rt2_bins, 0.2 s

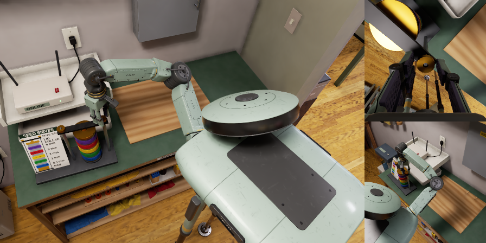R 597 220 1087, 0 0 -100, 40 -91 0, 38. Base. Camera -50 462 1975, 40 -44 -80, -64 -76 11

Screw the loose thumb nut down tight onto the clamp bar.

0 128 128 128 128 128 204 174 128 128 128
